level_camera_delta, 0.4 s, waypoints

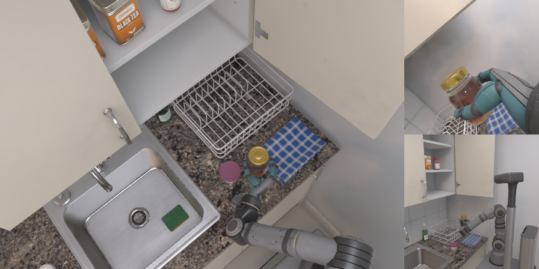R 59 1134 425, -22 9 97, 97 0 22, 62, tips 14 2 105, 17 76 105, 3 77 105. Camera 2341, -9 91 42, 100 9 0

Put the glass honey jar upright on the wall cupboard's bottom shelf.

R461448518500487500485t503536494i500476498m501487499
